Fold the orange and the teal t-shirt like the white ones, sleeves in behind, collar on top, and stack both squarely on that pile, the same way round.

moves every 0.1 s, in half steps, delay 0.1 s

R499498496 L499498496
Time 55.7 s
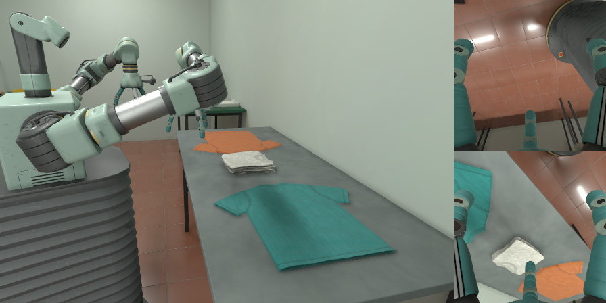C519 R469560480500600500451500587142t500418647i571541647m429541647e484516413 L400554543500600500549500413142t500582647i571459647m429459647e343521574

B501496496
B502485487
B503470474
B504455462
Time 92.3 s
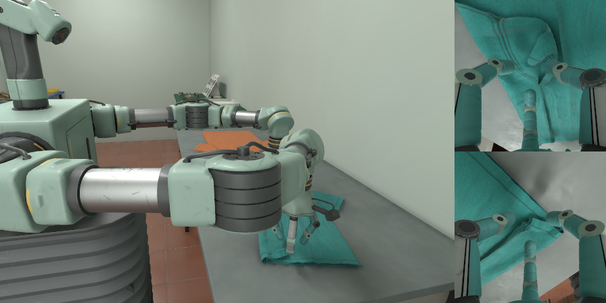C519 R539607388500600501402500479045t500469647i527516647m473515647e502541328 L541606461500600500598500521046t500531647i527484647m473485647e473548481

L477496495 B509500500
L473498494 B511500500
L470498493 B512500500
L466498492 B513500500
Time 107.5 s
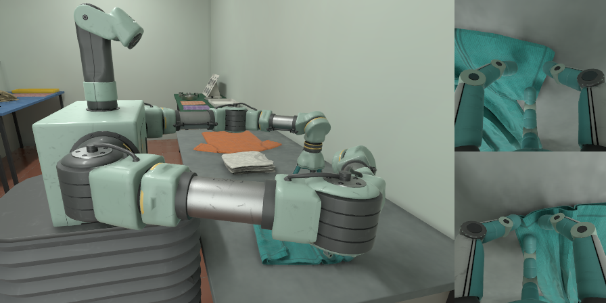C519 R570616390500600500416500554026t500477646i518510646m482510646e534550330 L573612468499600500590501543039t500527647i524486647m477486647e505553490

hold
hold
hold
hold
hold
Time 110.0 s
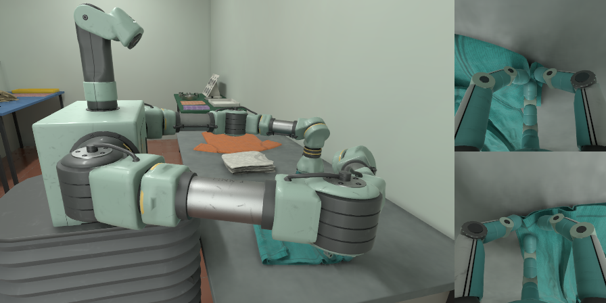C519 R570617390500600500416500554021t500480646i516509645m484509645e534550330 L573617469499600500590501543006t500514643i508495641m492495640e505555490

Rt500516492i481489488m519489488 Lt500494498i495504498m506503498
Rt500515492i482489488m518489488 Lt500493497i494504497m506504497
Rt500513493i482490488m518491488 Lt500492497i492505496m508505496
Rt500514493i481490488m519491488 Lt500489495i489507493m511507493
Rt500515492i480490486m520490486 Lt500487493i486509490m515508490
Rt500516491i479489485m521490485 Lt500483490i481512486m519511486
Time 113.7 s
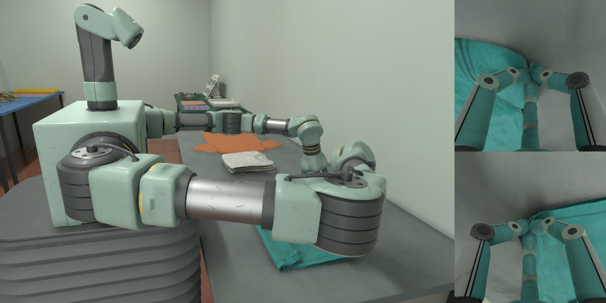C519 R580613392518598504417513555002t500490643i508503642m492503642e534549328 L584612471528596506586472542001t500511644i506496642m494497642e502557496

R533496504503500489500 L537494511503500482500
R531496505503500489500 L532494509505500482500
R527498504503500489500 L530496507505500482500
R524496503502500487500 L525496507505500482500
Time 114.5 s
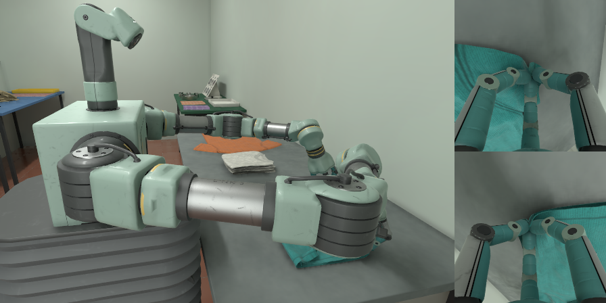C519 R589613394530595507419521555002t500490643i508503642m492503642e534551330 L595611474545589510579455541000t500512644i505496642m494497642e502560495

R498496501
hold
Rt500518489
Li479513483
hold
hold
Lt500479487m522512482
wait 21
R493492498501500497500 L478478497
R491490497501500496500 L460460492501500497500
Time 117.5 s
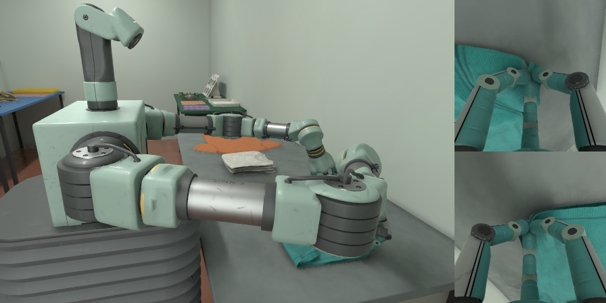C519 R590612394530595507419522555002t500490643i508503643m492503643e534551330 L595611474546588510579455541000t500511644i505496642m494497642e502560495

R486486496502500493500 L444444489e476484543
R487486498501500491500 L441444487503500495500
R487486498501500491500 L444450489501500496500
R487488498501500491500 L448454489
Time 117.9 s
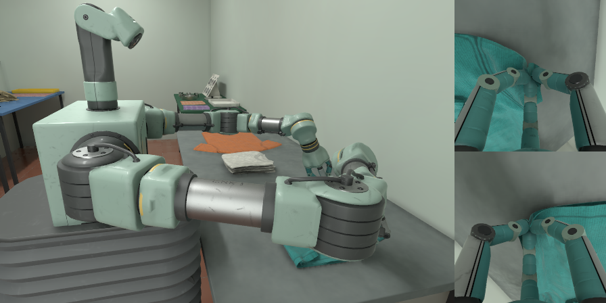C519 R588611393533594507420524555002t500490643i508503643m492503643e534550328 L588604472547588510578453541000t500511644i505496642m494497642e499557502

R489490497502500493500 L453460490501500497500
R489492497502500493500 L455466489501500497500
R489492497502500493500 L455472491501500496500e485478524
R487494498501500491500 L457478491e486472521
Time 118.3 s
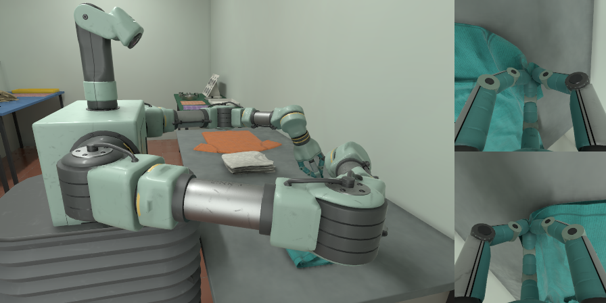C519 R587610393537592508421527555002t500490643i508503643m492503642e533550325 L580598471549586511577451540000t500511644i505496642m494497642e495554507

R487494498501500491500 L460482492501500496500
R487494498501500491500 L462488491
R488496495502500493500 L467494494501500496500
R488500495501500491500 L468502493500500494500
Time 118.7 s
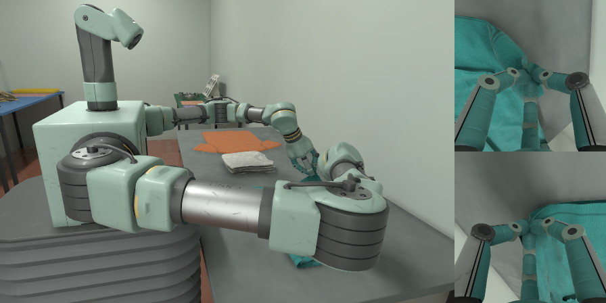C519 R585609393542590509423530555002t500490643i508503643m492503642e533550323 L573595469551585511576449540000t500511644i505496642m494497642e492550511

R489500497501500491500 L471506495501500491500
R487500500501500491500 L471510495501500491500
R487500498501500491500 L473512494503500491500
R489500497503500491500 L471516495503500491500e489508512
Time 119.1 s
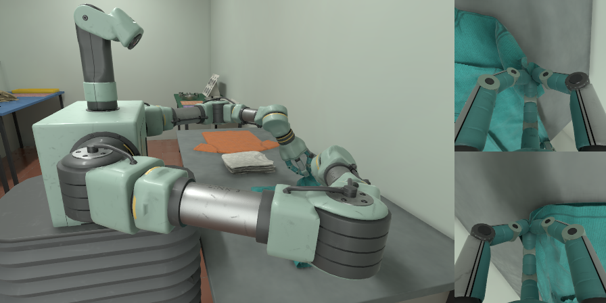C519 R584609393546588510424534556002t500490643i508503643m492503642e532551321 L569596468555583512574446540000t500511644i505496642m494497642e490551514

R488502495503500491500 L470518493503500491500e489502512
R489502497503500491500 L468520491501500491500e489500512
R487504498501500491500 L468522491501500491500
R487506498501500491500 L468526491501500491500
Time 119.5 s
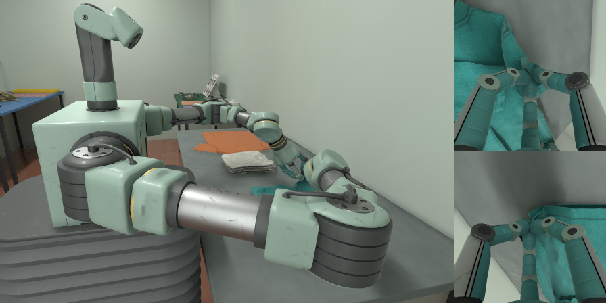C519 R582610392551586511426537556002t500490643i508503643m492503642e531552319 L564599467559580513571441539000t500511644i505496642m494497642e488552517

R487506498501500491500 L468530491503500491500e489516512
R489506497501500491500 L467532489503500489500e494488508
R489506497501500491500 L465536490503500489500e503448497
R487508498501500491500 L465538488501502489500e515404481
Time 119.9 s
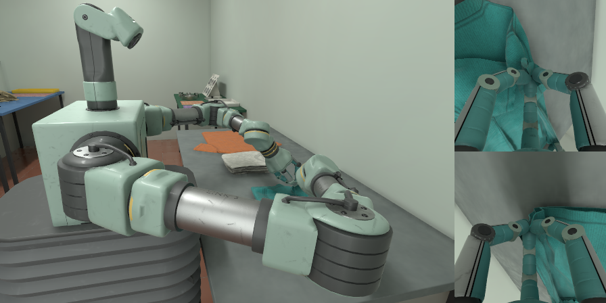C519 R580611392555583512428540557001t500490643i508503643m492503642e531553317 L560604466563576514567437538000t500511644i505496642m494497642e486553518

R489506497502500493500 L471534488502502493500e527382460
R491504497502500493500 L475526489501502496500e534370437
R492504496 L480526483499500498500e547356397
R491506499501500496500 L480520496500498500500e546346363
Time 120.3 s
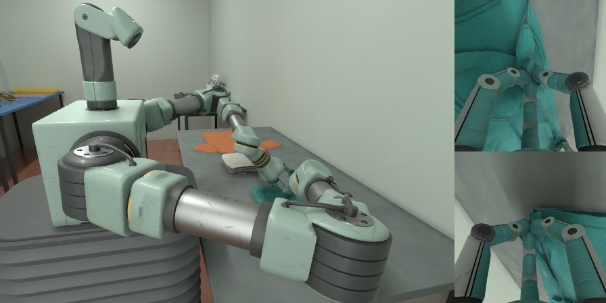C519 R579612392559580512430542557001t500490643i508503643m492503642e530555316 L555610464568572514564433537000t500511644i505496642m494497642e489536513

L485510507502496499500e534378382
Le515432430
hold
hold
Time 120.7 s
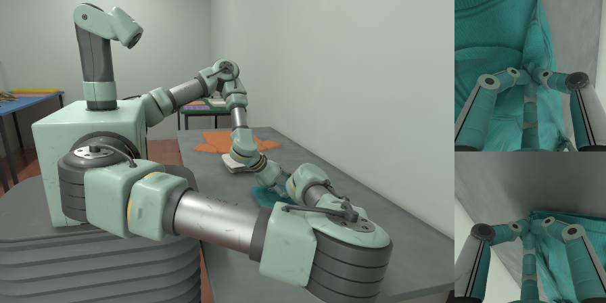C519 R578613391560579513431543557001t500490643i508503643m492503642e530556316 L553612464568571515563432537000t500511644i505496642m494497642e495515495

hold
hold
hold
hold
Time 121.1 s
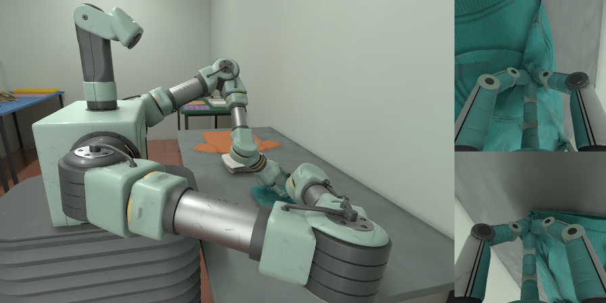C519 R578613391560579513431544557001t500490643i508503643m492503642e530556316 L553612464568572515563432537000t500511644i505496642m494497642e495514495

hold
hold
R496498499501500497500 L494498500497500505500
R493498498 L489500499497500511500e493502517
R489498497501500496500 L485498499497500516500e490500520
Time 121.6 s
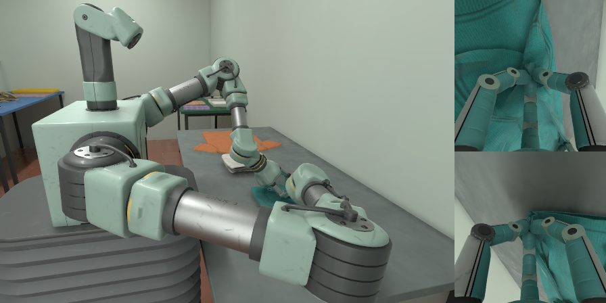C519 R578613391560579513431544557001t500490643i508503643m492503642e530556316 L553613464568572515563432537000t500511644i505496642m494497642e495514495

R487498498501500496500 L482498497495500518500e489500518
R484498497500500494500e499492498 L478496497495500518500e490496514
R482498497e502478499 L477494495496500520500e490494514
R482498497501500496500e503460503 L477494493496500520500e491496511
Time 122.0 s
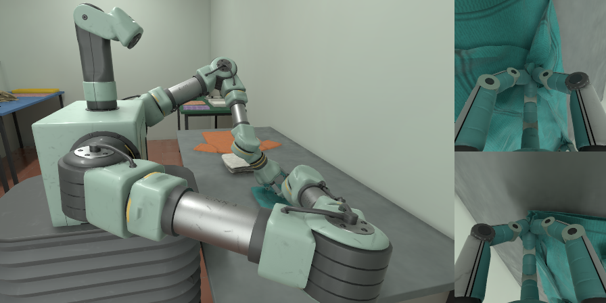C519 R577613391562577513432545558001t500490643i508503643m492503642e530556315 L550613464560579513570440539000t500511644i505496642m494497642e493514498

R484498497501500496500e504454507 L479494492496500520500e492500513
R487500498501500496500e506450511 L482496495496500520500e494502508
R489498497501500496500e505450515 L486496496495502518500
Re504466511 L491496499496500514500
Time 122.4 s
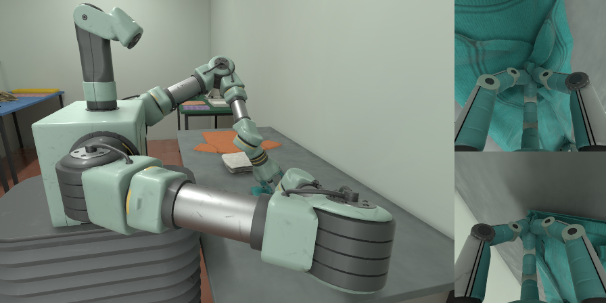C519 R574613390564575514433547558001t500490643i508503643m492503642e530549315 L546613463551585512576449540000t500511644i505496642m494497642e491513500

hold
L496498499499500503500
hold
hold
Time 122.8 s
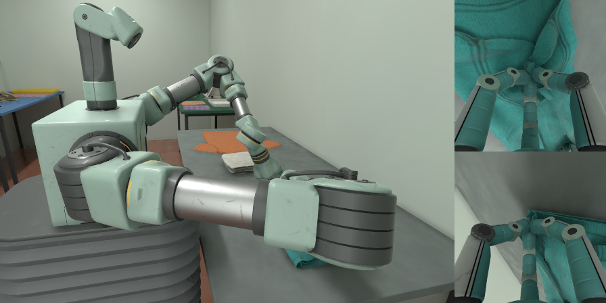C519 R574613390565575514433547558001t500490643i508503643m492503642e530544317 L545612462546588510579455541000t500511644i505496642m494497642e491512500

L498498501
R496496499
R494496500499500503500 L494496500501500502500e500510506
R491494499499500504500t500517490i478489484m522489484 L491496499499500504500t500483490i482512486m519510486e498514513
R491492499498500507500t500516491i479489485m521490485 L491494499t500485492i485510489m516509489e497516516
R491490499498500507500t500511494i484492490m516493490 L494494500499500504500t500486493i487509491m514508491e498514513
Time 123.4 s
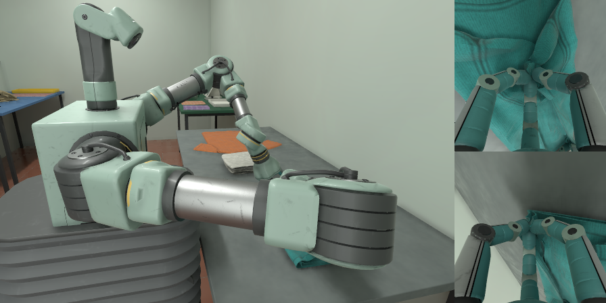C519 R573613390564575514433547558001t500490643i508503643m492503642e530544317 L545612462545589510580455541000t500511644i505496642m494497642e491513501

R494488500498500507500t500508496i488494494m512495494 L496492499499500504500t500493497i495504497m506503497e498512513
R494486502498500507500t500507497i489495495m510496495 L496492499499500504500t500503500i507498502m494496502e497512511
R496486501500500506500t500501499i496499498m503500498 L497490499499500504500t500507502i511495504m490494504e498512513
R497484503497496509500t500493502i506505502m494506502 L498488501499500504500t500510502i514493504m486492504e497512511
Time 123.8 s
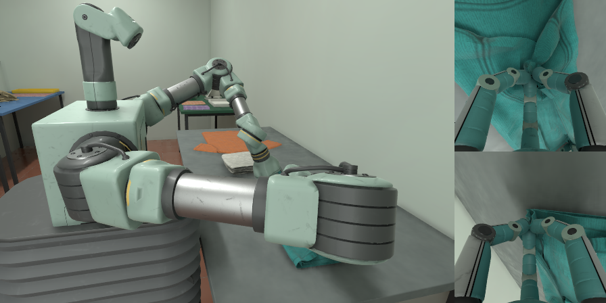C519 R572612390561578513431544557002t500489644i508503644m492503643e530542316 L544612462542590509581458541002t500512645i506495643m494496643e490515504

R499480503491488511500t500490502i509507503m490508503 L503484501501504508500i509495503m490495503e497508509
R501476504486482515500t500487502i513508503m487509503 L506478500499506511500t500506500i507496501m493496501e497504505
R502470506484478516500t500492501i509505502m491505502 L511474501499508511500e497500503
R502468508484478516500t500494501i507504501m494504501 L516468499499506511500t500505500i505498500m496498500e499504504
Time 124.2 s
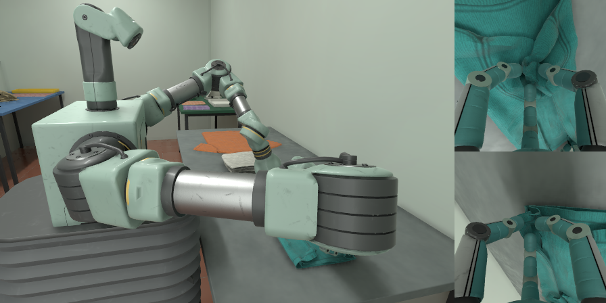C519 R572610390556582512426542552022t500480646i516509646m484509646e530539317 L545610462539592509583461540027t500522647i518489647m481489647e489516505

R506466511484478516500t500498500i503502500m497502500 L519468500499508511500e501508504
R506472511484478516500t500496500i504502500m496502500 L523470501500508513500t500505500i505497500m496497500e506514500
R506476513482478516500 L524476503502508512500
R508484512484476516500t500496500i503502500m497502500 L526484502501508510500t500504500i504497500m496498500
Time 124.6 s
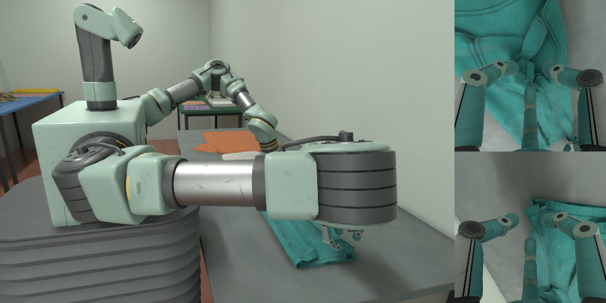C519 R573605392546588511416539538035t500474647i522513647m478513646e530533320 L548605462533594507587467536037t500527647i523487647m477487647e489516506

R508490512483474514500t500498500 L527490500501508508500
R513494513485470513500t500498500i502501500m498501500 L532496500501508508500t500504500i503498500m496498500
R513496515485466511500i502501500m498501500 L536498501501508508500
R518498515485466513500t500497500i502501500m497501500 L540500502501508508500t500504500i503498500m497498500
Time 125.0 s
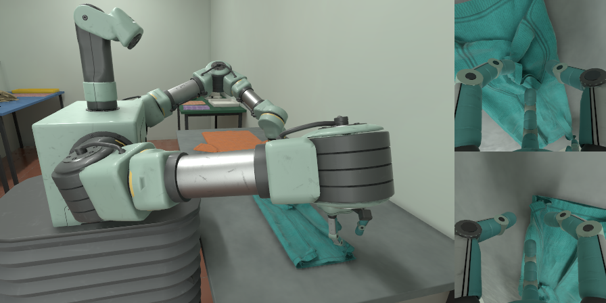C519 R574604394537593508409534522042t500471647i525515647m475515647e531530324 L552603462528596506591472532046t500531647i527484647m474485647e490517504

R518500517485466511500t500498500i502501500m498501500 L545500504500508506500t500502500
R521502519487466511500t500497500i502501500m498501500 L548502506500508506500t500503500i503498500m497498500
R523504520487466511500 L550504505500510506500
R519504515488472510500 L541504504502508506500
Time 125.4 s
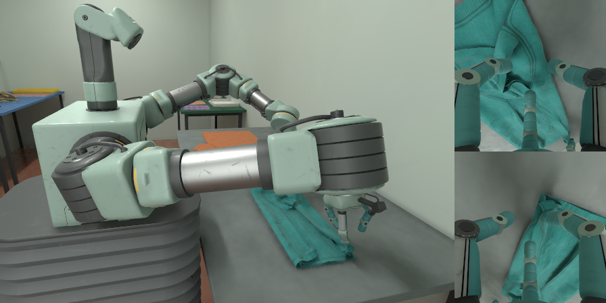C519 R577604397529596507404529500047t500468647i527516647m473516647e532529330 L560604463523597505593476528053t500534647i530483647m470483647e494520500

R511502509492482507500 L525502500
L509500501
hold
hold
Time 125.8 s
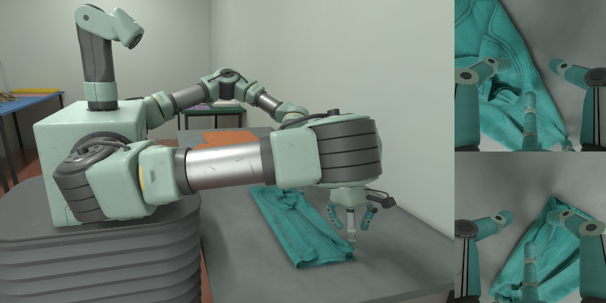C519 R580605399523597505404524487049t500467647i528516647m472516647e533530335 L566605463521598505595479524056t500536647i531482647m469482647e497522497

hold
R503508501500498500500 L498506501t500499500i499501500m501501500
R506520500500496500500 L499514498500502500500i498501499m502501499
R507528502499494498500 L497522499t500496499i494504498m506504498
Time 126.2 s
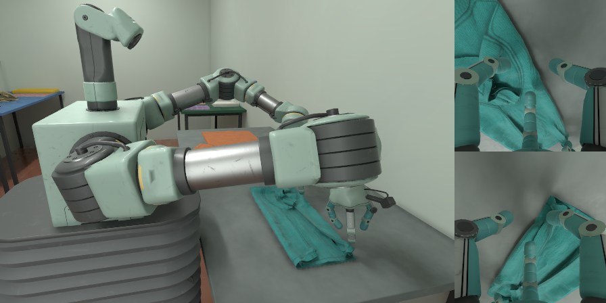C519 R580605399523597505404524486049t500467647i528516647m472516647e533530335 L566605463521598505595479524056t500536647i531482647m469482647e497522497

R506530500497494499500 L497522499500504500500t500498500i498501500m502501500
R504524501497494499500 L496520499t500496499i496503499m504503499
R502520499 L496516499t500499501i500500501m500500501
R499514498500494500500 L496512499500502500500t500497499i496502499m504502499
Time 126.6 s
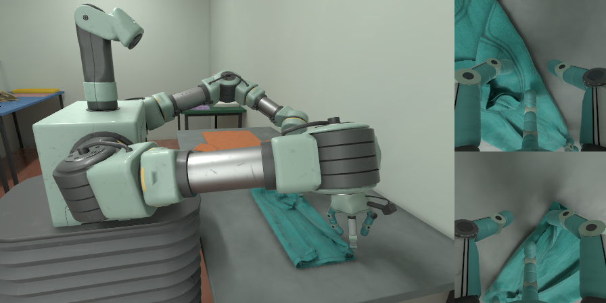C519 R582610399523597505404524483049t500467647i528516647m472516647e534533337 L566609463521598504595479523049t500533646i528484646m472484646e498525497

R497510499500494500500 L495510497t500500501i501499501m499499501
R495504497 L491506497499504504500
R491500499 L486504496499502509500
R486498496 L477500495497502511500i501500500
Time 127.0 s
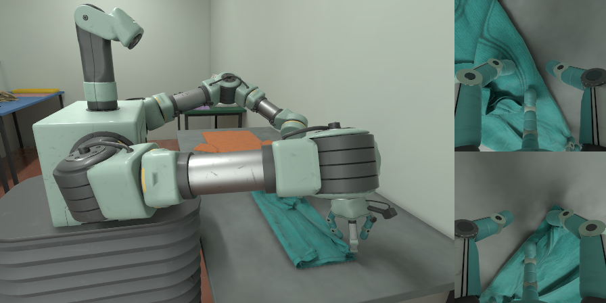C519 R582613399523597505405524480049t500467647i528516647m472516647e534535336 L565611463520598504595479522046t500531647i527484647m473485647e498526497

R480496496 L468500493498500513500
R475496495 L462500491498500513500
R473498496 L458498493498500513500i499500500m501500500
R473498494 L455498491498500513500
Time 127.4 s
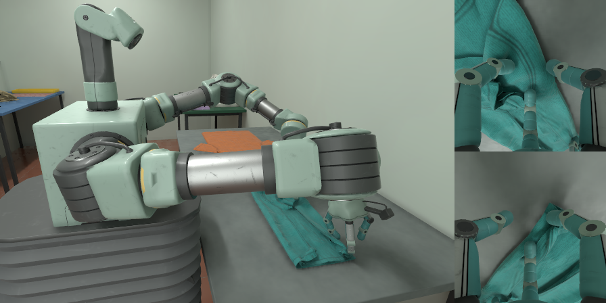C519 R579613398523597505405524480049t500467647i528516647m472516647e534534335 L561612462513599503597486521048t500532647i527484647m472484647e498526497

R475498493 L455498491498500513500
R475498495 L457500491497500511500
R477498495e499494498 L457498491497500509500
R476498497 L457498491498500507500
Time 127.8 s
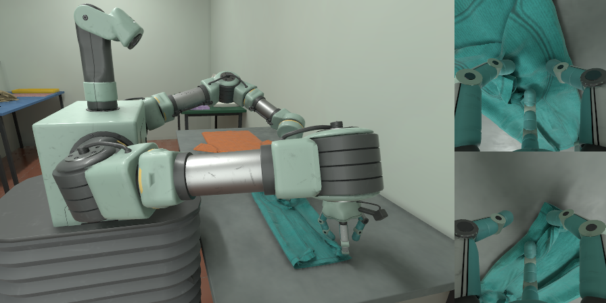C519 R575613397523597505405524480049t500467647i528516647m472516647e534534333 L554612461506600502598494521047t500532647i527484647m473484647e497525498

R475498495 L457498491498500507500
R475498495 L455498491498500507500
R477498493 L455498491498500507500
R477498495 L455496491498500507500
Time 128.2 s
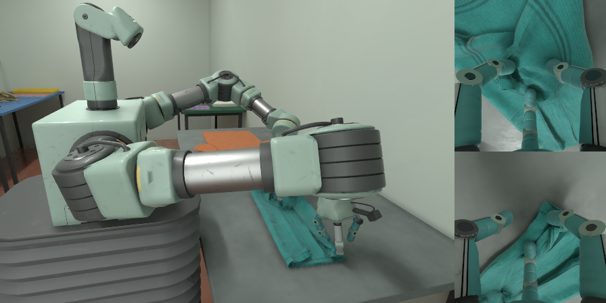C519 R572613397523597505405524480049t500467647i528516647m472516647e533532331 L547612459502600500598498521047t500532647i527484647m473484647e496524500

R477498495 L455498489500500506500
R477498495 L455498489498500507500
R478498497 L455498489498500507500
R480498496 L457498491498500507500
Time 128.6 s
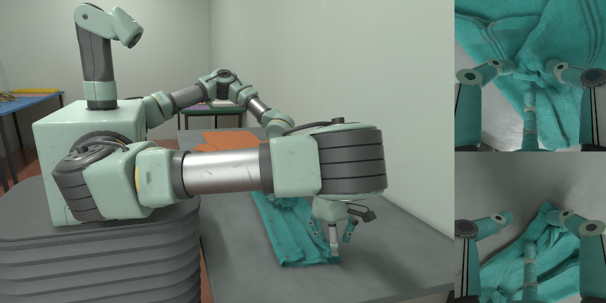C519 R568613396523597505405524480049t500467647i528516647m472516647e533532330 L539612457498600500598502521047t500532647i527484647m473484647e494523502

R480498498 L458498493498500507500
R482498497 L460498492500500506500
R484498497 L462498493498500507500
R486498496 L466498492500500506500
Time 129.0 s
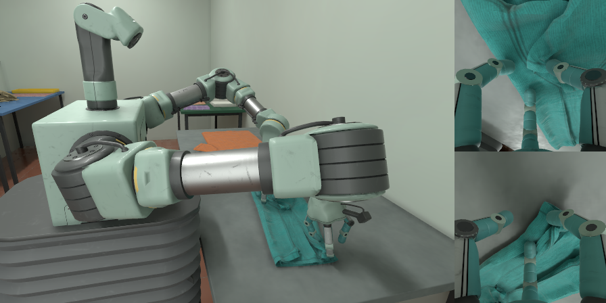C519 R565613395523597505405524480049t500467647i528516647m472516647e532531329 L533612456494600498598506521047t500532647i527484647m473484647e493523504

R489496497 L468498493498500507500
R491492499499500503500 L473492494
R494486500499500504500 L474486498
R494476502498500507500 L477478499e490482503
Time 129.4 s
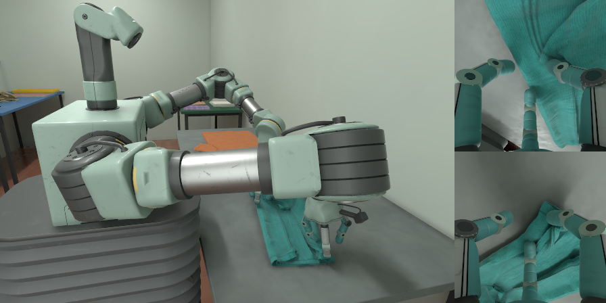C519 R564613395523597505405524480049t500467647i528516647m472516647e532531328 L527612455491600498597510521047t500532647i527484647m473484647e492522505

R494468502498500507500 L478470503
R494460502498500507500 L480464504
R497458503498500507500 L481462506
R497468503 L487470504
